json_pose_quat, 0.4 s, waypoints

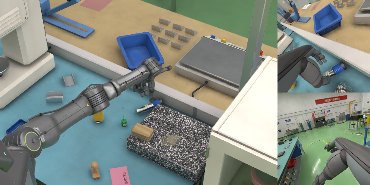R 597 -507 322, 76 11 -64, 25 -96 14, 114, tips 18 -13 147, 25 124 148, 5 125 149, -15 125 145, -33 123 122. L 531 897 77, 10 -18 -98, 49 -85 21, 50, tips 18 -22 148, 28 -89 149, 7 -89 149, -12 -47 78, -25 -46 71. Camera 476 -764 1629, 1 74 -68, 100 -1 -1
{"right": {"position": [0.597, -0.507, 0.322], "rotation": [0.009, 0.893, 0.144, 0.426], "gripper": 0.114, "thumb": [0.018, -0.013, 0.147], "index": [0.025, 0.124, 0.148], "middle": [0.005, 0.125, 0.149], "ring": [-0.015, 0.125, 0.145], "little": [-0.033, 0.123, 0.122]}, "left": {"position": [0.531, 0.897, 0.077], "rotation": [0.101, 0.961, 0.255, 0.026], "gripper": 0.050, "thumb": [0.018, -0.022, 0.148], "index": [0.028, -0.089, 0.149], "middle": [0.007, -0.089, 0.149], "ring": [-0.012, -0.047, 0.078], "little": [-0.025, -0.046, 0.071]}}

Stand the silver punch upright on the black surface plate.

{"right": {"rotation": [0.008, 0.893, 0.144, 0.427]}, "left": {"position": [0.534, 0.892, 0.051], "rotation": [0.097, 0.963, 0.251, 0.024], "gripper": 0.036, "thumb": [0.018, -0.031, 0.147], "index": [0.028, -0.086, 0.149], "middle": [0.007, -0.086, 0.148], "ring": [-0.012, -0.048, 0.077], "little": [-0.025, -0.047, 0.070]}}
